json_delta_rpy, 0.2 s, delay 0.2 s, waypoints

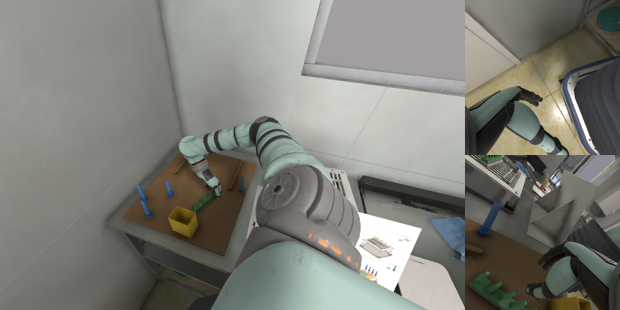R 340 -430 898, 0 1 -100, -97 25 0, 38, tips 13 14 105, 17 65 106, 3 65 105. L 87 275 537, -56 -40 -72, -67 -29 68, 81, tips 13 10 103, 18 -89 104, 3 -90 105. Base. Head -59 40. Camera 52 -74 1496, 37 -65 -66, -86 -52 3

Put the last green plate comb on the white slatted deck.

{"right": {"position": {"x": 6.2, "y": 1.4, "z": 4.0}, "rotation": {"roll": -0.1, "pitch": 0.0, "yaw": 0.8}, "grip": 0.48, "thumb": {"thumb_x": 0.1, "thumb_y": 0.0, "thumb_z": -0.5}, "middle": {"middle_x": 0.1, "middle_y": 0.5, "middle_z": 0.1}}, "left": {"position": {"x": -0.4, "y": 0.3, "z": 0.0}, "rotation": {"roll": -0.3, "pitch": -0.1, "yaw": 0.0}, "thumb": {"thumb_x": -0.1, "thumb_y": 0.0, "thumb_z": 0.0}}, "head": {"pan": 0.1, "tilt": 0.0}}
